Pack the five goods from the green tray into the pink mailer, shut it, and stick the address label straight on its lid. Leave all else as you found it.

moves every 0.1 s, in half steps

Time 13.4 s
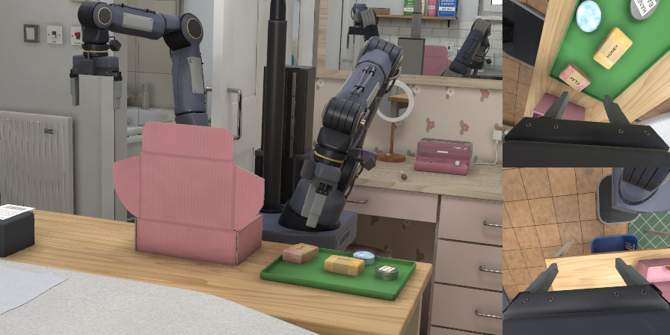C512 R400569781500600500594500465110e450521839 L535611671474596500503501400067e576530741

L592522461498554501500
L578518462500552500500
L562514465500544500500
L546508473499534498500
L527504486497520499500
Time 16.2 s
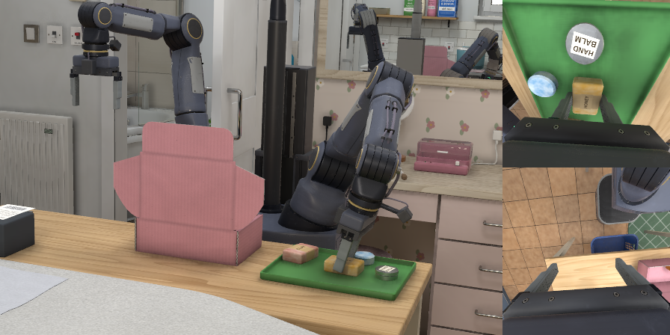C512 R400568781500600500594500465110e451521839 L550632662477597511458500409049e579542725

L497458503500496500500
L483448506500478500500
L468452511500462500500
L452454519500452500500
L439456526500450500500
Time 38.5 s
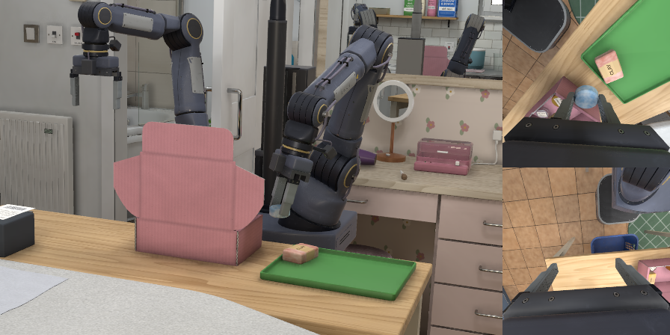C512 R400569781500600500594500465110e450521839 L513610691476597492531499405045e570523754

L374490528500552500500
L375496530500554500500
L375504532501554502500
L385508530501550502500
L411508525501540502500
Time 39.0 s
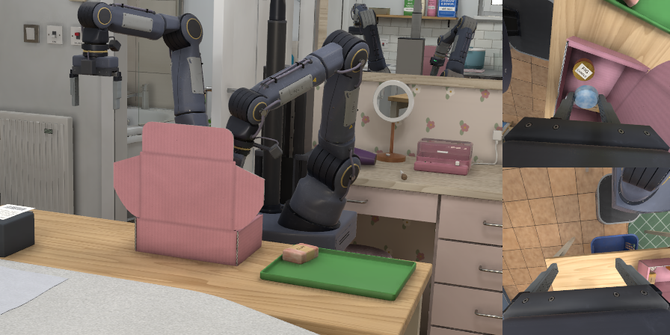C512 R399569781500600500594500465110e450521839 L481610699475597504484500401045e553527742

L435506521499530503500
L470504511498516501500
hold
hold
L503498501
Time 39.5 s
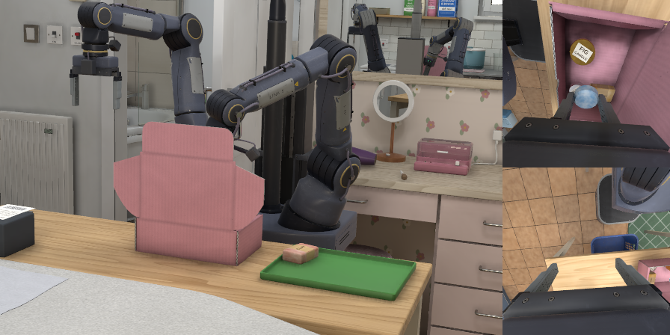C512 R399569781500600500594500465110e451521839 L472612701476597507470500405045e547529739

hold
hold
hold
L504498501
hold
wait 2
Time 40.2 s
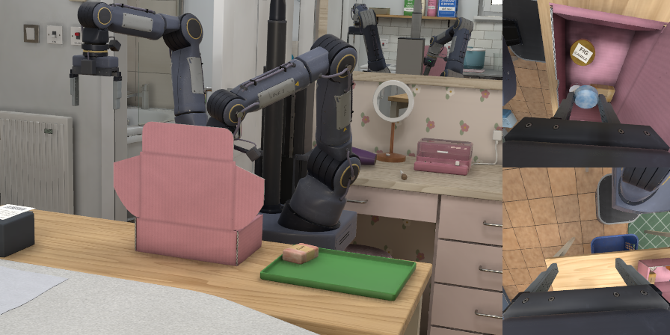C512 R399569781500600500594500465110e451521839 L472612701476597507470500405045e547529739

L503518503501500502500
L504540505
L506560504
L503568503
L503564501
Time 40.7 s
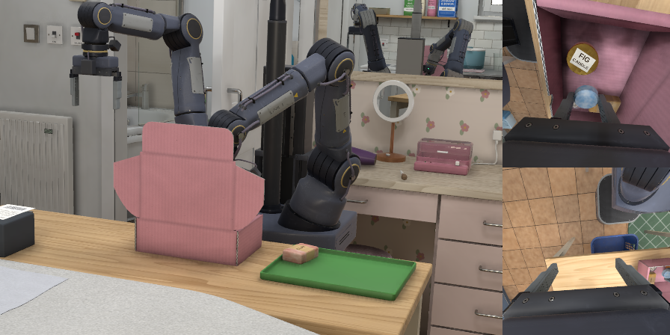C512 R399569781500600500594500465110e451521839 L473625702475597508470500405045e546531736

L503554501
L503538501
L501528502500500500510
L501514502500500500509
hold
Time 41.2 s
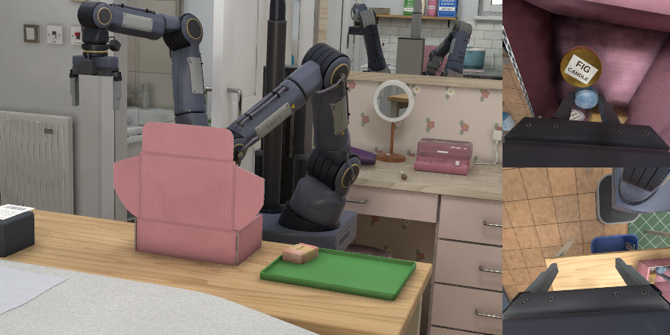C512 R399569781500600500594500465110e451521839 L473633702475597508470500405045e543534733

hold
hold
hold
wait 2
L503472501
L503442501
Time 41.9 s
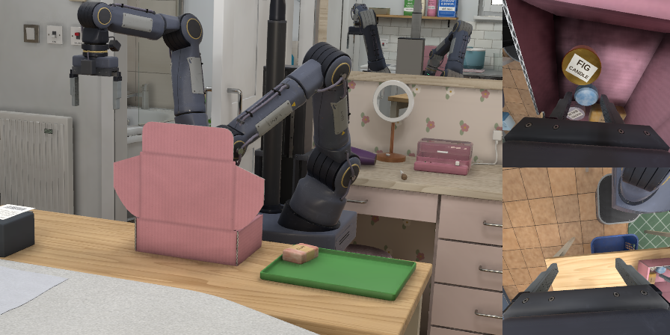C512 R399569781500600500594500465110e451521839 L473629702475597508470500405054e544533733

L501420502
L504414499500500500513
L515426495500502500500
L534442488500506500532
L570462475500512500500
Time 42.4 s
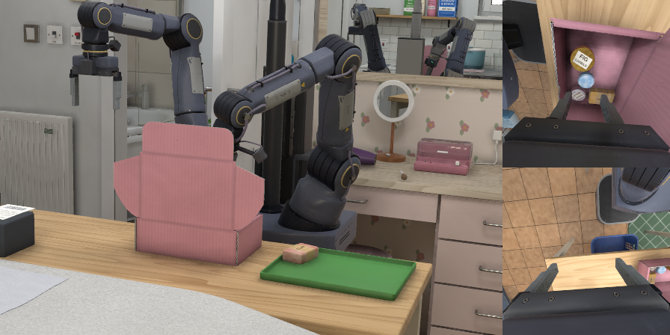C512 R399569781500600500594500465110e451521839 L477611700475597508467500405057e550529739

L602474464500514500539
L622488461500516500500
L627500463502516499500
L630510465502516499500
L625516462500516500500e539502507
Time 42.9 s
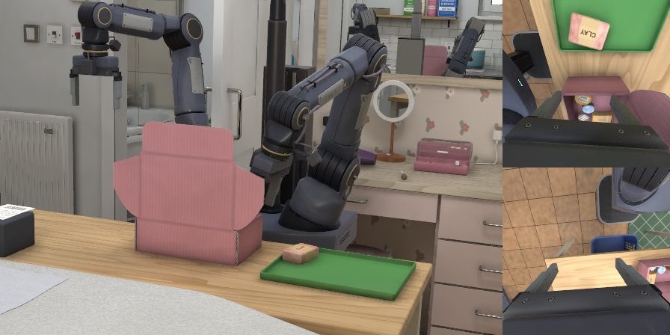C512 R400569781500600500594500465110e450521839 L509610689477596513454500411093e566528741

L621522457500520500500
L610522452500520500500
L587520458499518498500
L561514470499514498500
L531506485
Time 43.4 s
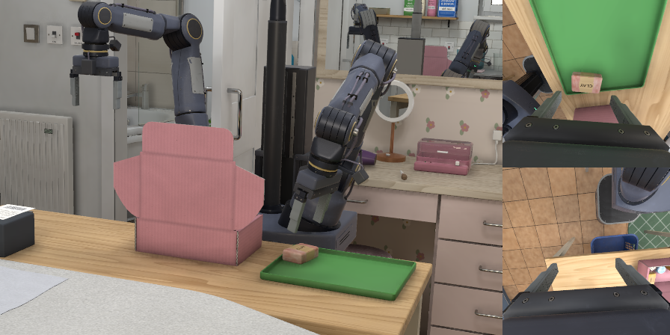C512 R400568781500600500594500465110e450522839 L532615679479596516441501419093e571531738

hold
hold
hold
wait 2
L498498501
hold
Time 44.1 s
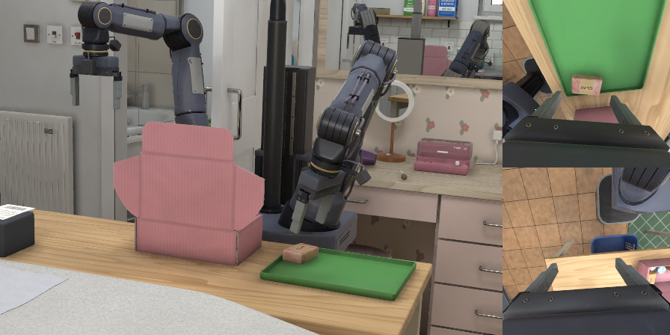C512 R400569781500600500594500465110e451522839 L532615678479597516441501419093e572531737

hold
hold
L496522506498498501500
L493546509
L489562512
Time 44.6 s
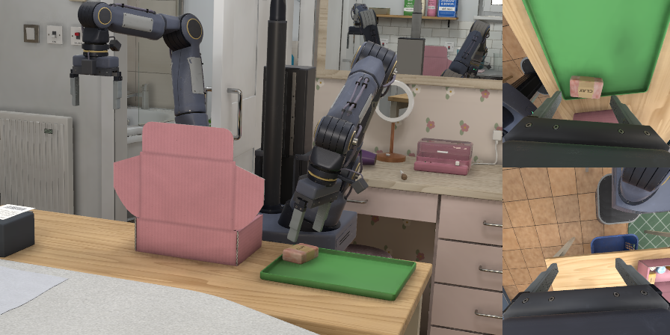C512 R400569781500600500594500465110e451522839 L531622679479597515442500418093e571532736

L489560510500498500500
L489550510
L493536509
L498518505
hold
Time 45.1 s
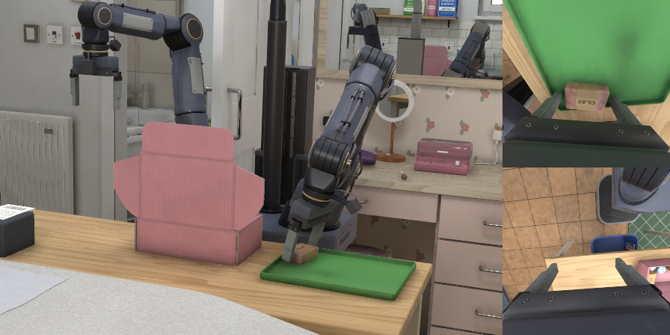C512 R400569781500600500594500465110e451522839 L529632681479597515443500418093e570534732

hold
L501498502498500501477
hold
hold
hold
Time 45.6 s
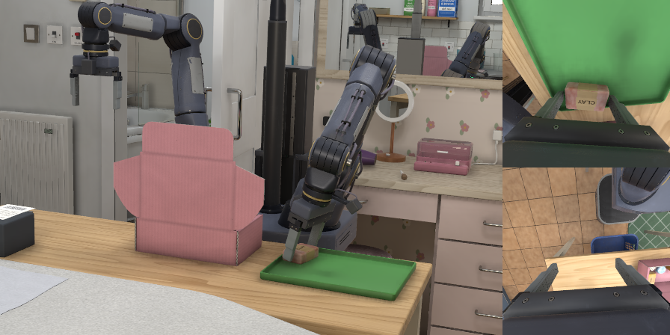C512 R400569781500600500594500465110e451522839 L529632681479597514443499418079e570534733

hold
hold
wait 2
L501476502500498500500
L498454501500494500500
L485440501500478500500
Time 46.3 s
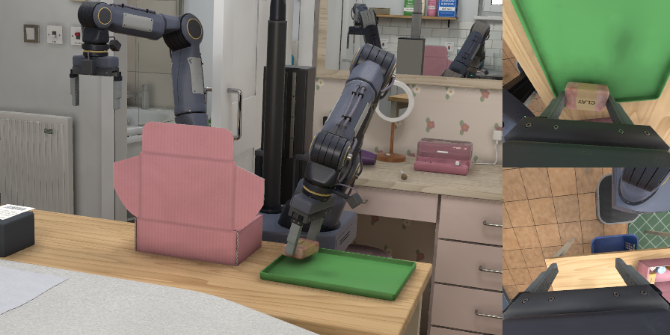C512 R400569781500600500594500465110e451522839 L529627681478597514444499417074e571533735

L470438500501460502500
L460442501501450502500
L455448503500450500500
L450454507500450500500
L448462510500450500500
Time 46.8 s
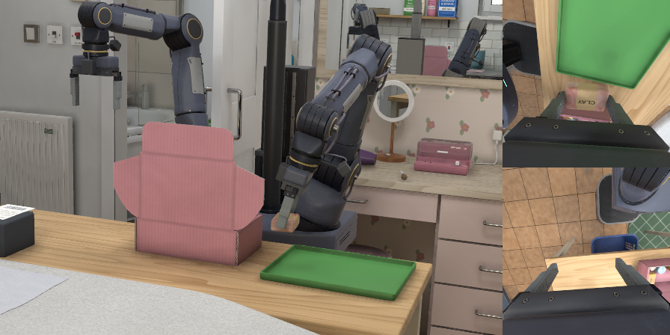C512 R400569781500600500594500465110e451522839 L518613681474597504483500402074e569528743

L448468510501448502500
L449474512501450502500
L449480512500448500500
L448486514500448500500
L450490514501448502500
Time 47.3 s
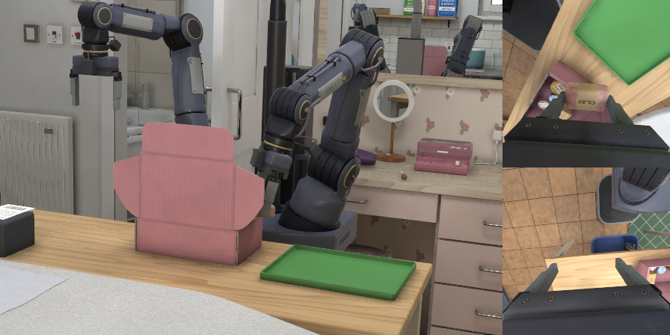C512 R400569781500600500594500465110e450521839 L504607684475597492529500404074e564525747

L451494511501448502500
L452498509500448500500
L453502506500448500500
L452504502500448500500e446498504
L453506498500448500500
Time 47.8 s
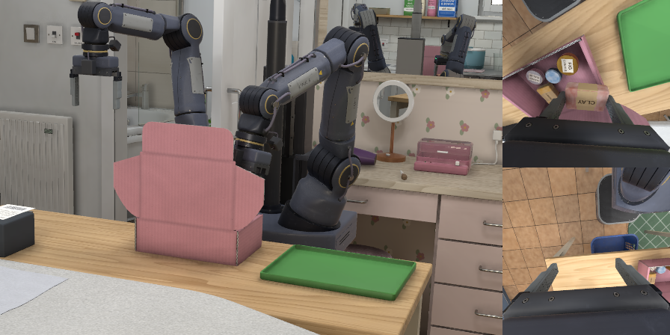C512 R400569781500600500594500465110e450522839 L491608686481597482569500428074e554524749

L453506493501450502500
L457508492501450502500
L461508491500454500500
L468506492498462501500
L483502495498478501500
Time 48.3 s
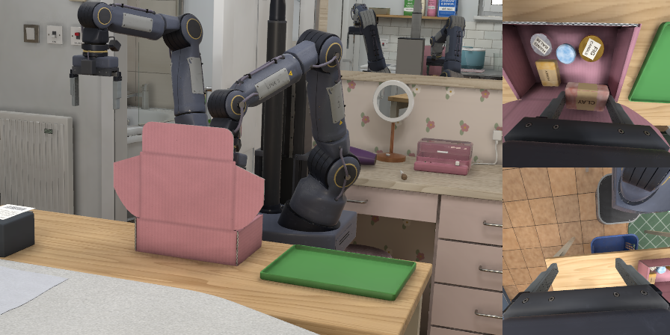C512 R399569781500600500594500465110e451522839 L480610683490597476593500462074e539526749

L497500499
hold
hold
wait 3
L504498501
hold
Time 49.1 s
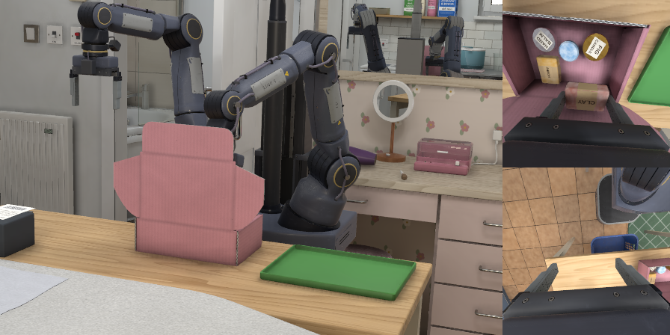C512 R399569781500600500594500465110e451522839 L480610683491596475594500465074e538526749

L503498501500498500500
hold
hold
L502518499
L500540500502500499500
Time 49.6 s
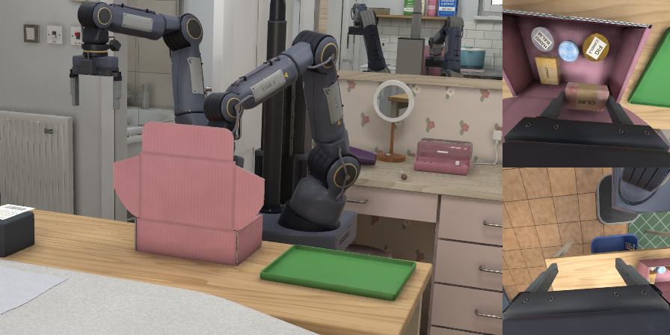C512 R399569781500600500594500465110e451521839 L480613683491596475594500466074e537526748

L500560500
L501570502
L503566503
L503554501
L503540501
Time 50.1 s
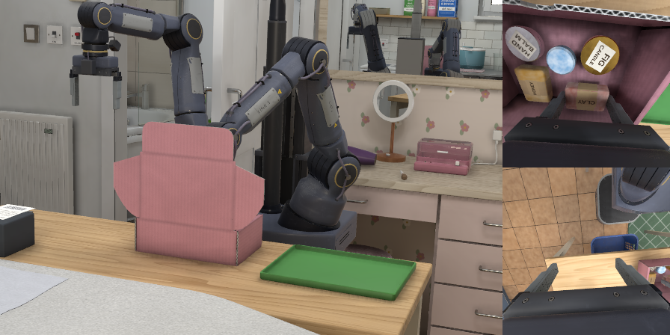C512 R399569781500600500594500465110e451522839 L479629683491597476594500466074e532530744

L503528501500500500510
L503514501500500500509
hold
hold
hold
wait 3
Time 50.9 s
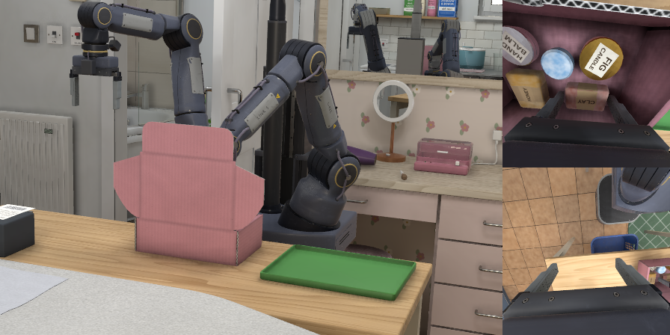C512 R399569781500600500594500465110e451522839 L479632683492597476594500466083e530531743

R508502480500490500489 L501474502
R514506457497478499468 L501446502
R523510434497464499500 L502428499
R528512418497456499460 L504422501500502500485
R529514409496454499460 L512430509500512500500
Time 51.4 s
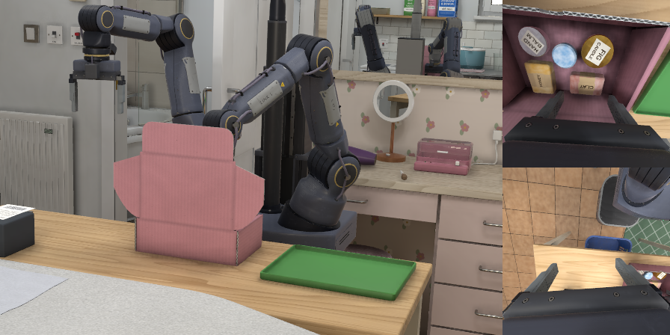C512 R403571768501600499599499488110e443522835 L479619683491597476594500466083e535528746

R529514409496452499460 L521440518502524499467
R529512409496452499500 L542434523501536497500
R529514409495452498500 L557420522502546495460
R530514411495452498460 L561418510502550495473
R529514409496452499460 L558420496502552495486
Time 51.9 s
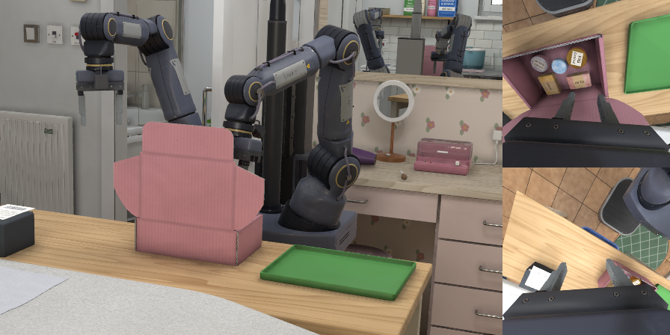C512 R410575744504600497595498531067e430523820 L490600687487597481577498436037e552523751

R529514409496454499469 L555430482502552495500
R528514412496454499500 L549438472502552495500
R527514410495452498500 L544446463502552495500
R528514412497452497500 L538456457502552493500
R528516412497452499500 L531466455502552493500
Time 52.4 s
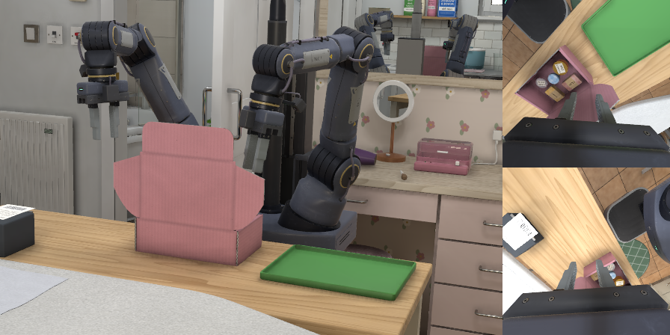C512 R417579719507600496573498569036e421529799 L502585679484598490539497408035e558524747

R530516411496454499500 L526474455502552495500
R530516411496454499500 L523484456502554495500
R527516414496454499500 L519492457502554495500
R522514431496464499500 L514502463502552495500
R516510454497476499500 L513508470502550495500
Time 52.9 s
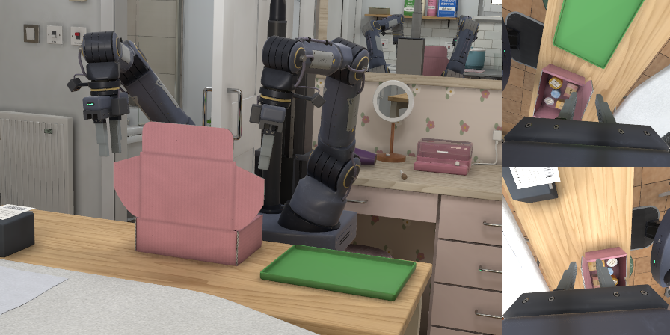C512 R423583697509600497540499592036e420539776 L507581667486599500493499400035e554531735

R509502478497486499500 L510512480501546496500
L505514485501538496500
L504508492499522498500
L501502497499510498500
hold
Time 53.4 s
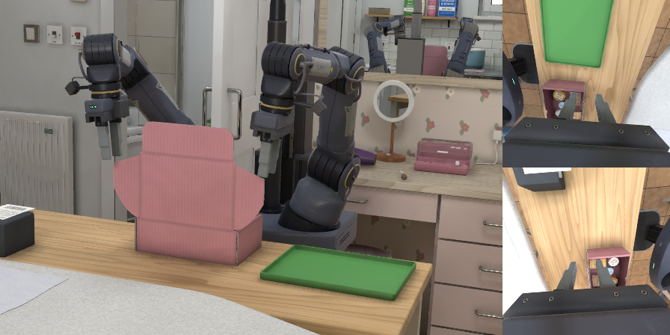C512 R424584694510599496534500594036e421541773 L509584663490599504465500406035e552535730

hold
R501500502
hold
hold
R501498504 L499498504
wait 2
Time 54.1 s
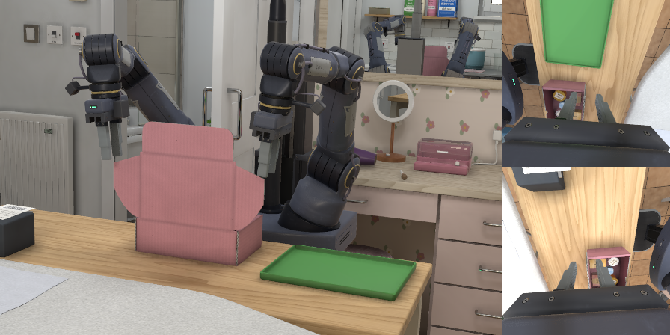C512 R425584694510599496534500594036e421541773 L509584663490599504465500406035e551535730

hold
R506508500 L495510504
R512520498 L490522508500498500500
R518532496 L484532510
R521538495500498500464 L482536510500500500465
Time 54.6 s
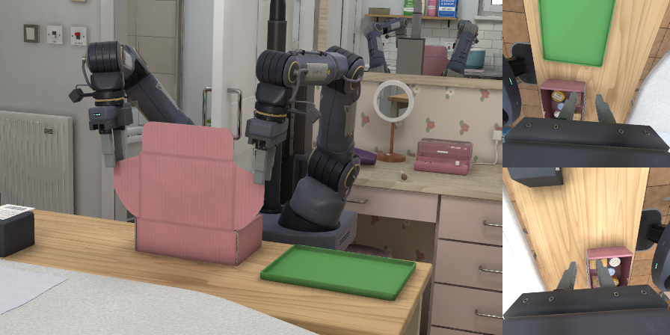C512 R427589693510599496534500594036e421541773 L506589664490599504466500406035e551535730

R520534495 L484532510
R512522498500502500500 L490522508500498500500
R508510504500512500500 L496512508498488501500
R506502511500522500500e495496510 L502502512498476501500
R510498518498540501500 L505496520501460502500
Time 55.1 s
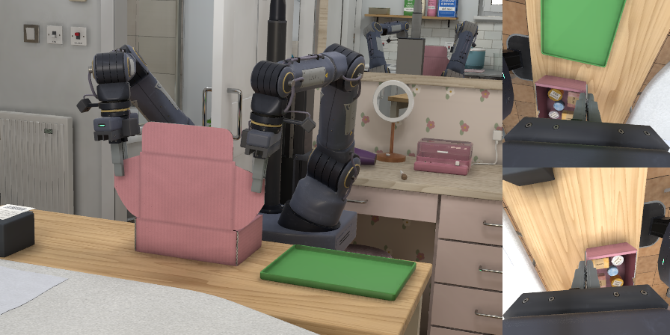C512 R430593693509599495544500590003e420541773 L504594666490599502477500403002e552533732

R512498523498556501500 L504496524501446502500
R518498526500564500500 L502496529500436500500
R521498522500566500500 L498496530500434500500
R524500521496564501500 L497498533497434503500e502476542
R528502524492566503500 L494500536493434505500
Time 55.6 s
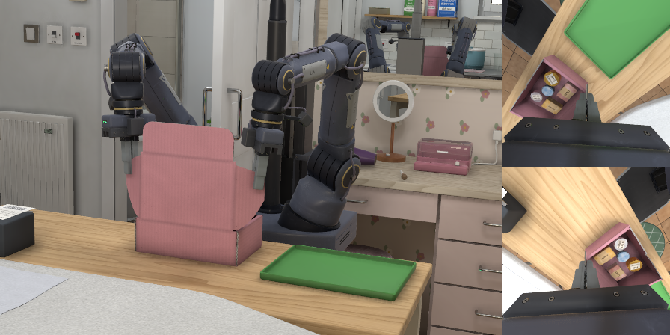C512 R435594699505599489586502551002e423534782 L504594674489599494535498406002e554528741

R531504527484566502500 L491502541486434509500
R533508527479564501500 L491506541483436512500
R535512526475564500500 L489510542480436516500
R537514525472566499500 L487514541478434521500
R535516521469564496500 L484516538479436524500
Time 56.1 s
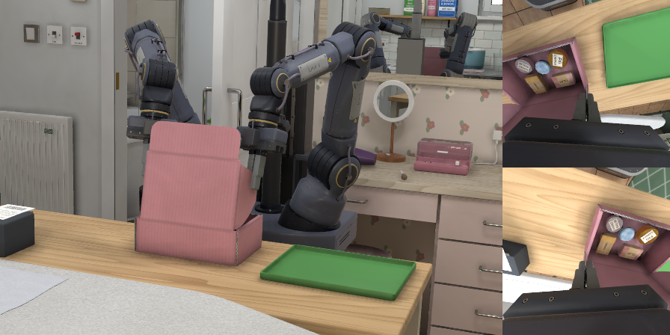C512 R443596705491594467599507492002e429526797 L501597684486594469582494443002e561521756

R534518518469560492500 L482516534482440526500
R530520513469552492500 L485518529482448526500
R524520513470538494500 L490518525480460522500
R515520514470522500500 L497518520477476519500
R509520514472510506500 L502518516475490513500
